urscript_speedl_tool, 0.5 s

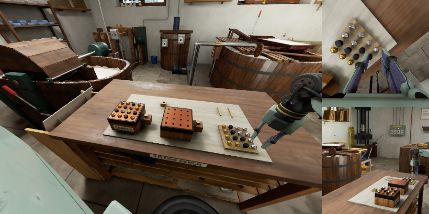R 414 386 256, -1 100 0, 57 0 -82, 32. Base. Camera 485, 0 64 77, 100 0 0

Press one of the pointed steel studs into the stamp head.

speedl(in_tool([0.003, 0.007, 0.075, 0.00, 0.00, 0.00]), a=5)
rq_move(188)
set_base([0.000, 0.000, 0.000])
